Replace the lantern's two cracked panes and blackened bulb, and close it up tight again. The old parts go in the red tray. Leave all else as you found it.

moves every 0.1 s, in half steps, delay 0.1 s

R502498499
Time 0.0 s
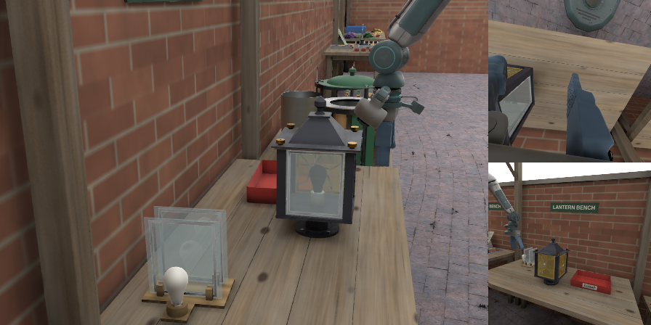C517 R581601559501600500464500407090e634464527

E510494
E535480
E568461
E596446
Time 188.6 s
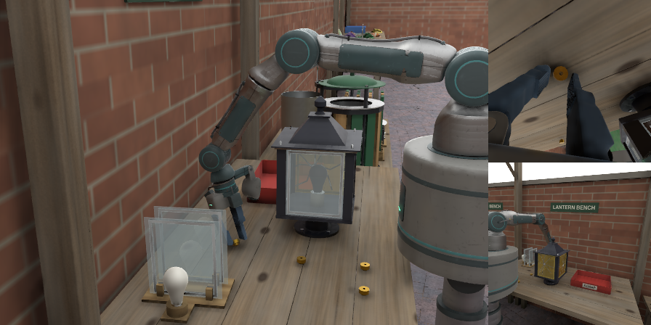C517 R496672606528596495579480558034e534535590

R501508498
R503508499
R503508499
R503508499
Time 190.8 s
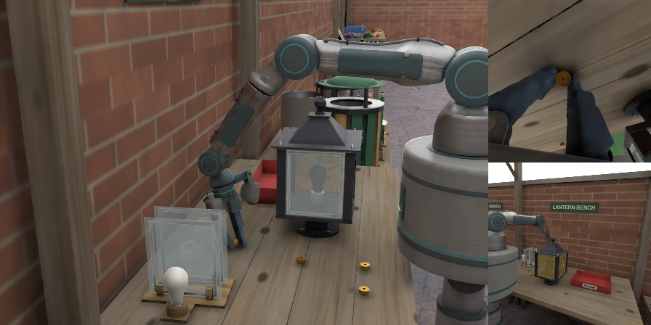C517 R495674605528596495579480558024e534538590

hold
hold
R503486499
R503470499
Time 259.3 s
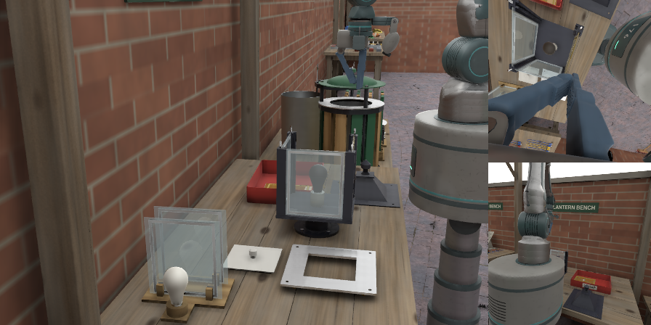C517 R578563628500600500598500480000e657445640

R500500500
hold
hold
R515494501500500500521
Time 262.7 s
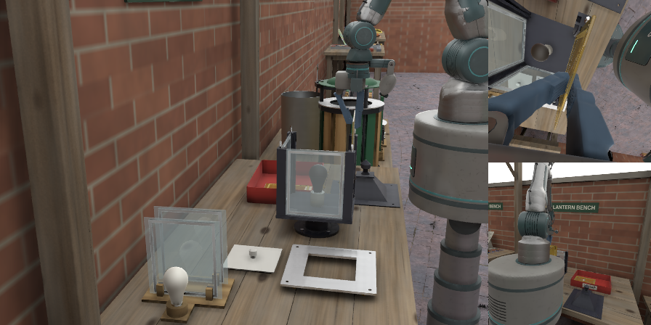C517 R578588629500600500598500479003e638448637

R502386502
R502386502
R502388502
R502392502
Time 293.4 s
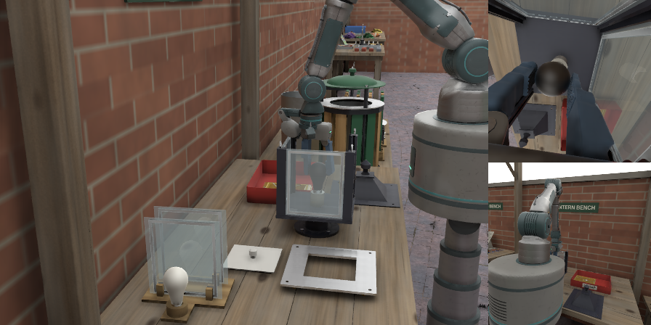C517 R547632635501600500402501520054e585479637

R509498471500374500500
R516498472498376500500
R521498476498376499500
R524498480500376500500
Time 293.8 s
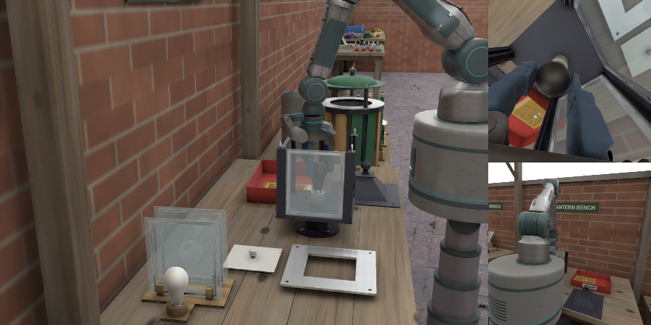C517 R549631630500600501421501438054e586479633

R528498485500374500500
R532498491500374500500
R531498497499376498500
R531498504500378498500
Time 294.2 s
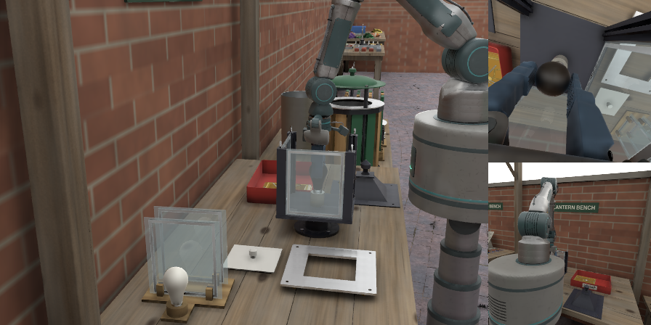C517 R554631627499600501497501400054e587477632

R529498510500376498500
R527498514501376498500
R523498520503376499500
R519498524503376500500
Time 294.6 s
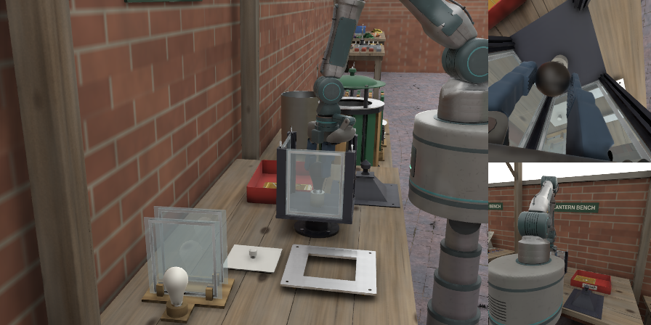C517 R558631629500600500566500425054e588476633

R512498526503376500500
R506498528502376499500
R500498529502376500500
R496498528502378500500
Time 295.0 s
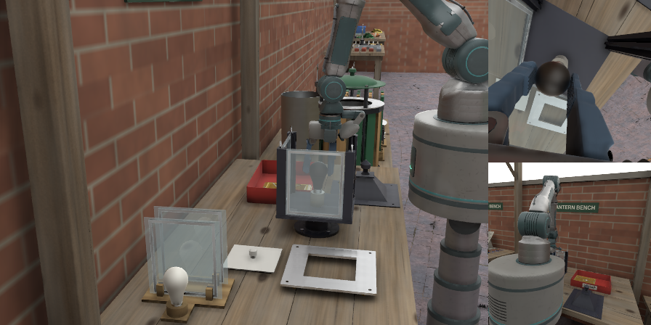C517 R561631635500600500599500512054e589475638

R493498523502394500500
R492498516502418501500
R496498509502452501500
hold
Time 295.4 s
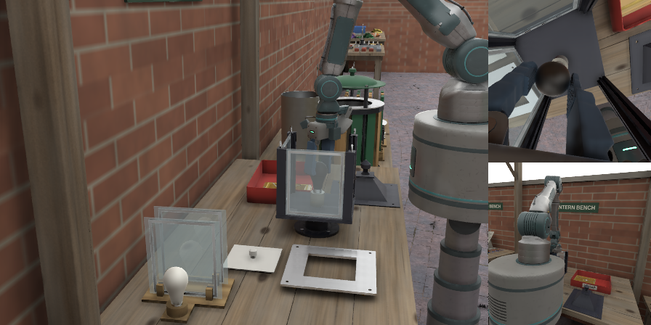C517 R559631639500600500570500572054e588476640

hold
hold
R501484501
R501466501
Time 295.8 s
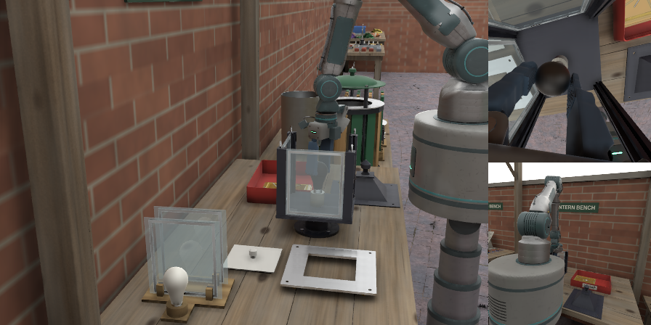C517 R559630639500600500567500574054e589475640

R501444501
R504430502
R503410500
R503396500
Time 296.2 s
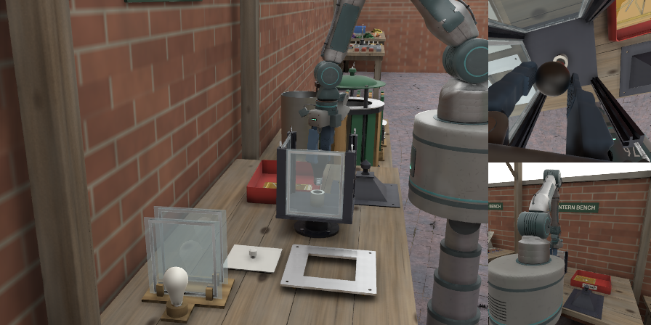C517 R559620639500600500567500574054e595469640

R503386500
R503384500
R501382501499504499500
R500382503500512500500
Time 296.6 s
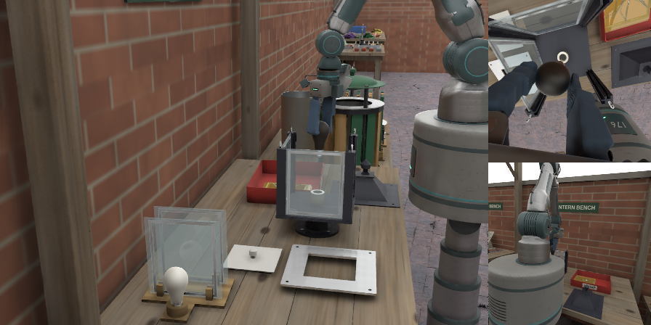C517 R559597639499600500567500574054e613457640

R500384511501540501500
R497392523503568503500
R493418542506588502500
R487450558508598503500
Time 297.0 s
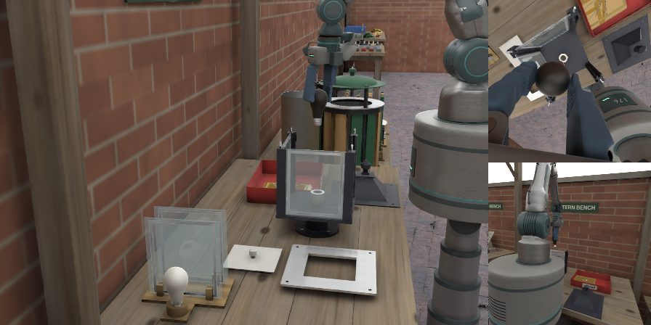C517 R558575642498600502588501548054e631450641

R484482567509606500500
R483502570509608498500
R485514571510608496500
R486520571510608497500
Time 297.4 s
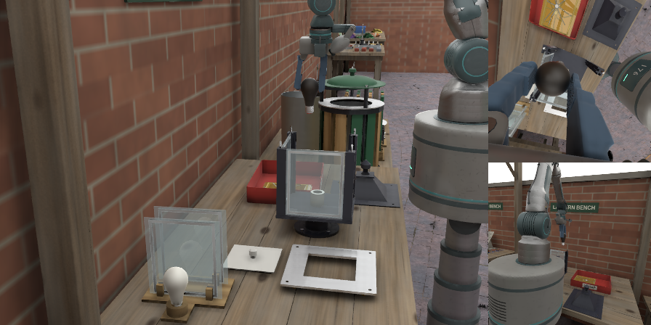C517 R554572657504599509595499468054e627451644

R490524569509610495500
R491526568508610493500
R490528567508608493500
R489530567505608494500
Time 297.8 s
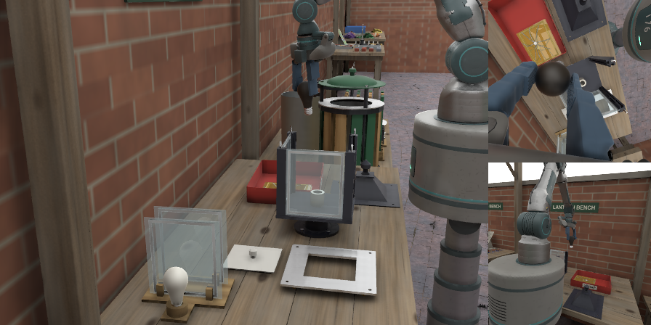C517 R551578671516598507546499411054e615456651

R488532568502608492500
R488532570500608492500
R488534569499608490500
R489534569497608492500
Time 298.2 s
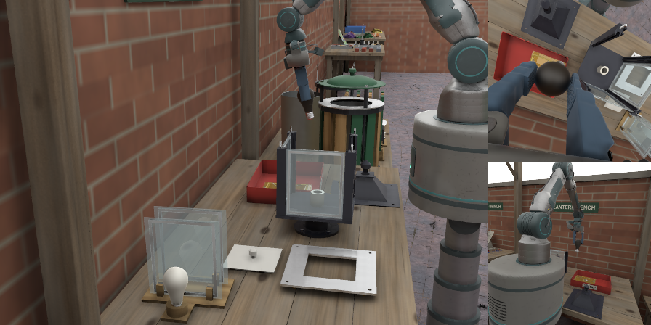C517 R548585685523597493471500404054e605465663

R488534571496608493500
R488534572495608494500
R486538572493608495500
R485540576493608496500
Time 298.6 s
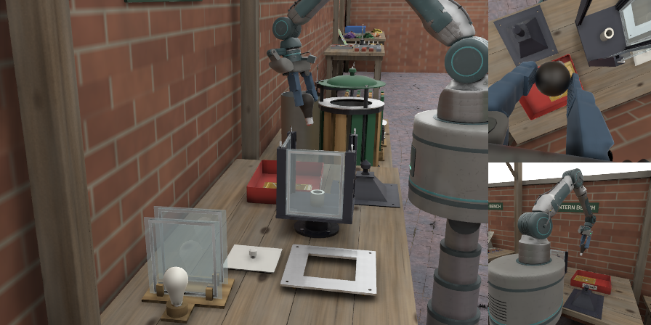C517 R545593699515595474413500451054e601473677

R484540578492608498500
R484540581492608499500
R485540583492608503500
R485542587492608504500
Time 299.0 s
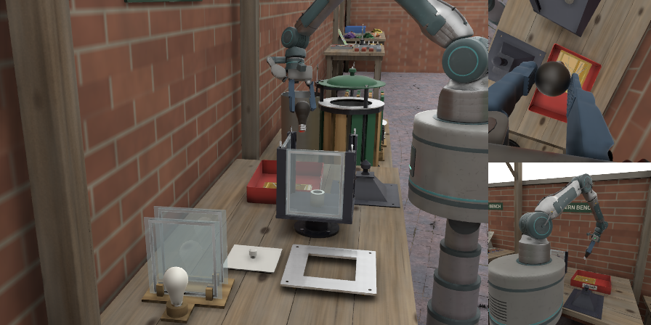C517 R541601714495593465401501515054e602479688

R486544590493608506500
R487548595494608507500
R489552597496608508500
R493558599498608509500
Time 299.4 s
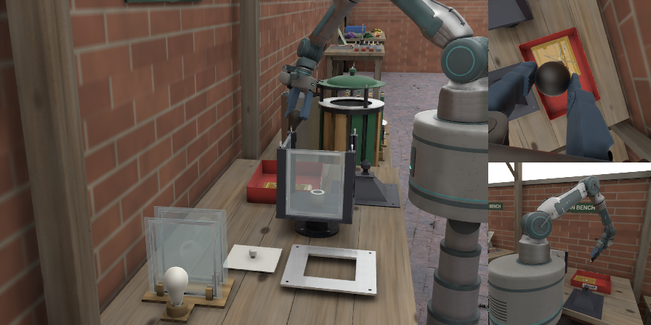C517 R538610733467591474439501579054e606484699

R497566599499604509500
R500576594501596509500
R504582578503572507500
R505584556504548504500
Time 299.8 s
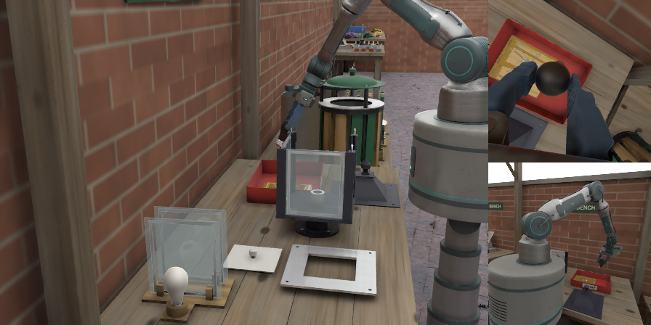C517 R537627754453588503509501600054e606495708

R505568530504524502500
R504548510
R500520498502502500500
hold
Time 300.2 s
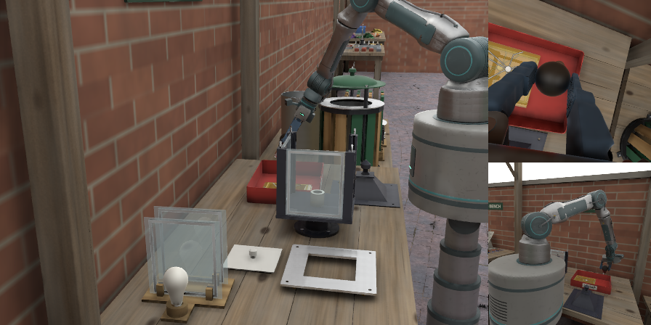C517 R538638759453588509520500598054e604502712

hold
hold
R502498498
hold
hold
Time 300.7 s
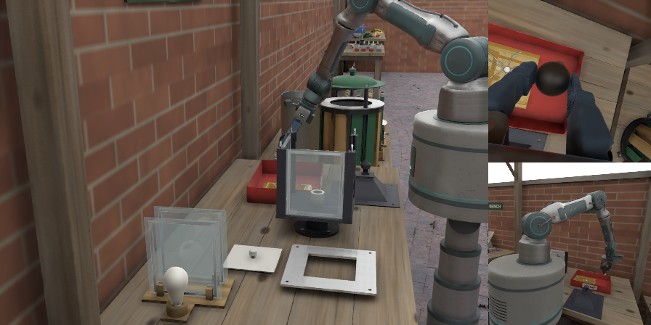C517 R537639759453588510520500598054e603503712

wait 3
R503496493
hold
R503496493
R501496496
hold
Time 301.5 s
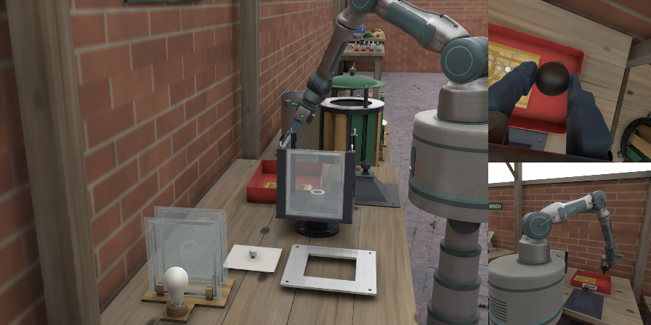C517 R538638758453588510520500598054e603502711

hold
E500498
E500483
E500455
E500423
E500401
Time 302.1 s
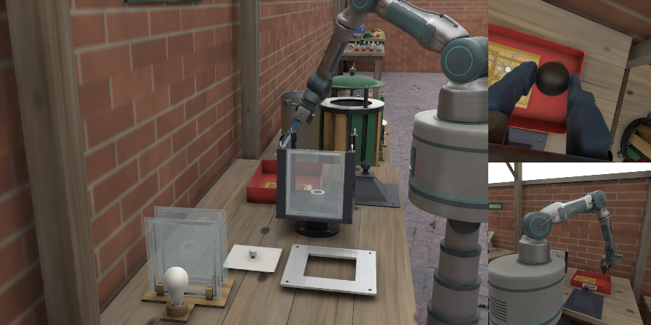C517 R537638758453588510520500598054e603502711

E500399
E500419
hold
hold
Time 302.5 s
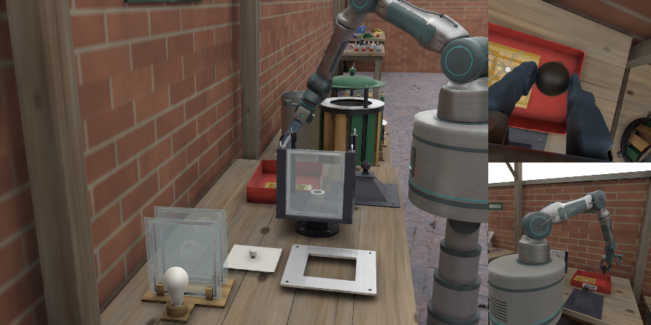C517 R537638758453588510520500598054e603502711

hold
hold
hold
hold
hold
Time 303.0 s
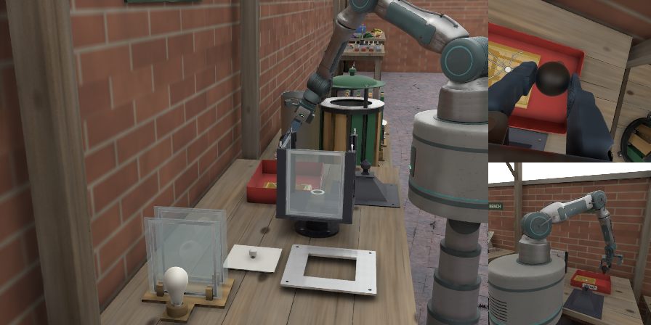C517 R537638758453588510520500598054e603502711

R500514492500498500500
R499534486500496500500
R496556482
R495564485502496502500
R498564488
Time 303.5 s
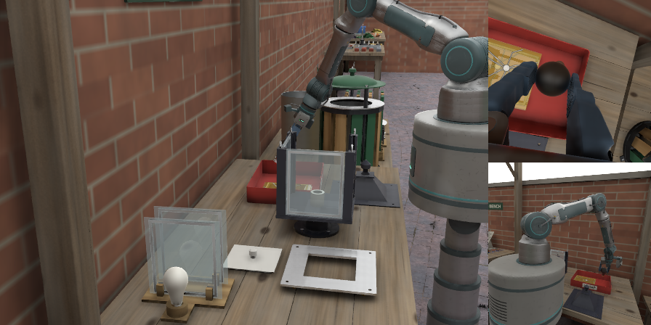C517 R537647756453588509519500598054e600510713

R501554494
R503538495
R505528495
R511518496
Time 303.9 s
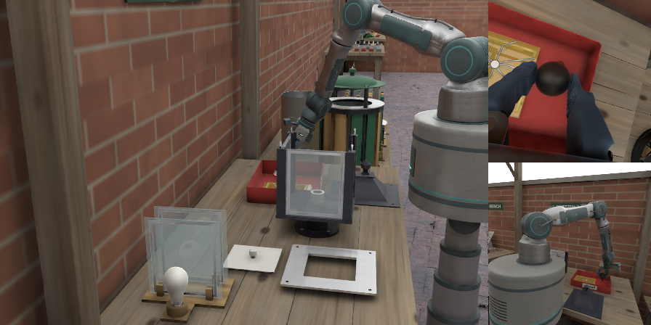C517 R537657755453588509517500598054e599517715

R523514494
R531514492
R531516492
R531520490
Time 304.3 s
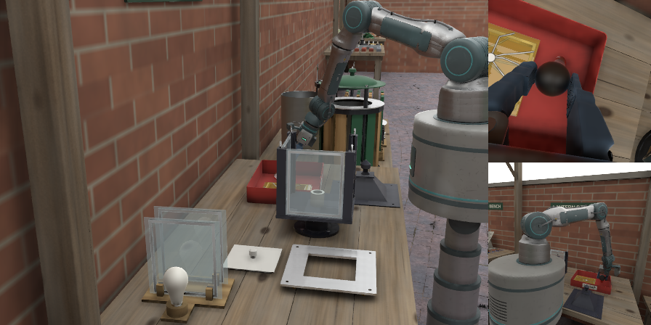C517 R541661755452587509517500598054e600519717

R527522491
R525526491
R523526492
R519526493
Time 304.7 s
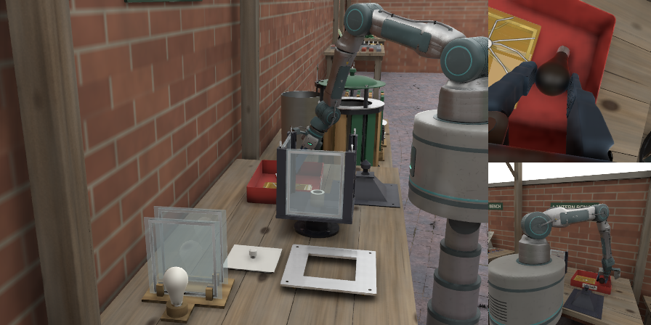C517 R546666754452587509517500598055e601522719

R515522495
R509514496
hold
hold
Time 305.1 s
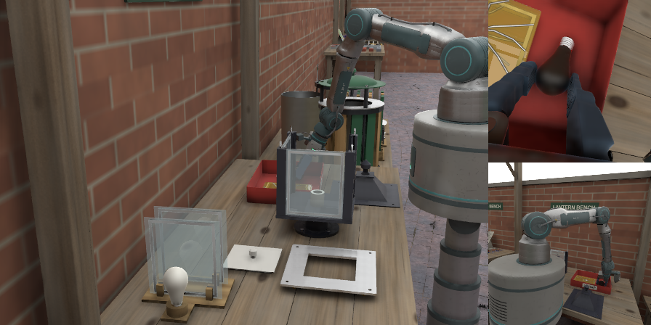C517 R548670753452587509518500598054e602525720

R501500496500500498510
hold
hold
hold
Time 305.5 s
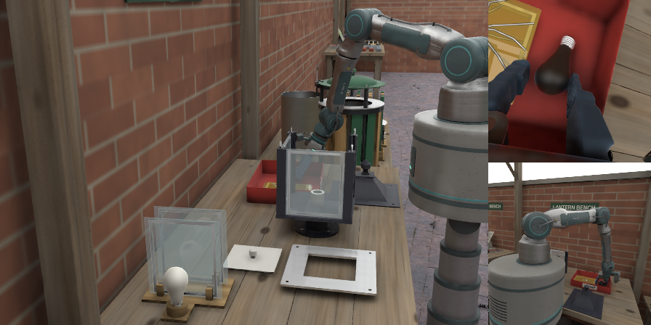C517 R548670753453588508518500598064e601525720

hold
R502496502
R503496506
hold
hold
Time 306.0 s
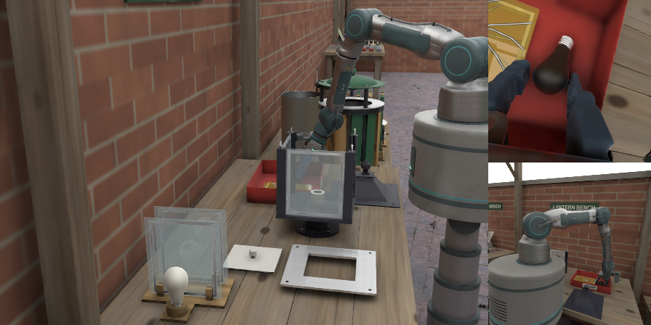C517 R548670754453588508518500598064e602525720

hold
R502478498
R502454498
R502424498
R501406494
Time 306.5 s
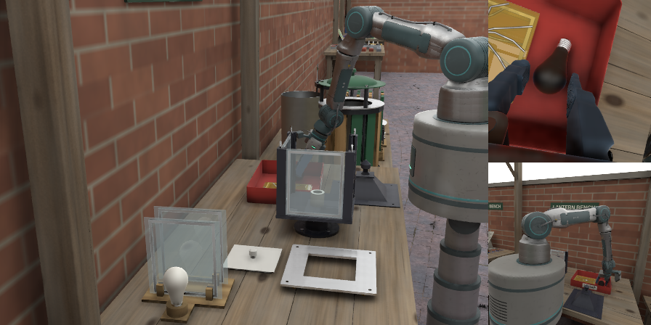C517 R548665754453588508518500598064e603518719

R496386491500498500500
R489380484500496498500
R474386466499492494500
R458402446499490492500
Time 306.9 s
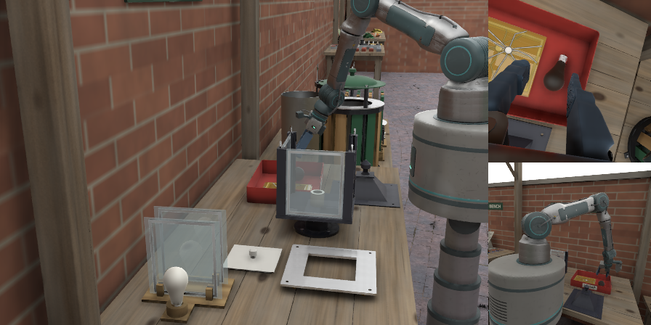C517 R547645753453588508517500599064e605504714

R442426424498488490500
R433450408499488490500
R428466398499486490500
R428474394499486490500
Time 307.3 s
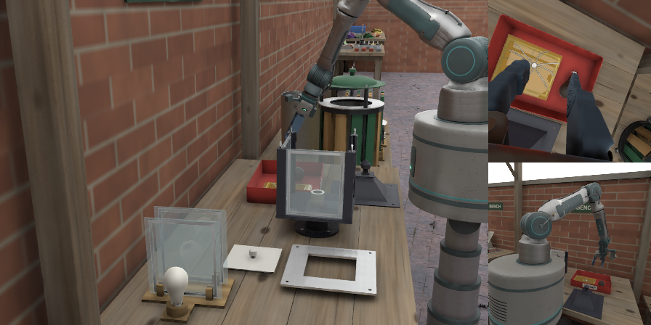C517 R535629738459591504508499600064e599490698

R430476392499486490500
R431478393497486488500
R434480391498484488500
R437478390500484488500
